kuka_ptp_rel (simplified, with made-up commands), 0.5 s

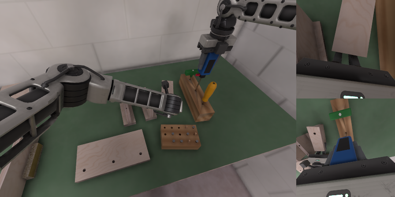R joints 100 33 -108 66 -76 82 21, 563 -238 222, 0 1 -100, 16 -99 -1, 42. L joints 73 -3 -112 77 -141 66 97, 487 -84 37, 57 -5 -82, -9 -100 0, 17. Torso joints 468. Base. Head 0 50. Camera 117 0 536, 64 1 -77, 1 -100 0

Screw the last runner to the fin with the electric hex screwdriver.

R: PTP_REL {A1 10.97, A2 3.57, A3 4.64, A4 8.03, A5 3.42, A6 11.80, A7 -2.36}
R: GRIP(31.8)
L: GRIP(0.3)
